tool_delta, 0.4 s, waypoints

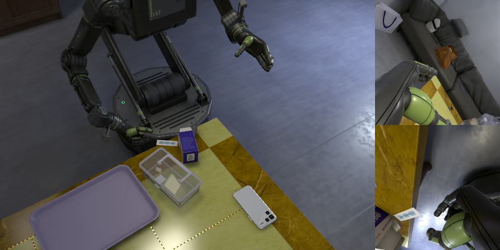R -152 1198 985, 99 9 14, -8 99 -7, 13, tips 15 27 124, 16 66 125, 6 44 74, -10 40 66, -21 39 59. L 228 852 1038, -21 3 -98, -96 -19 20, 96, tips 15 12 123, 21 -106 124, 4 -106 125, -13 -107 122, -28 -104 102. Camera 1657, 0 76 65, 100 0 0

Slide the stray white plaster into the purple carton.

R507506500510499506501t500500500i500500500m500500500r500500499l500500500 L500500500
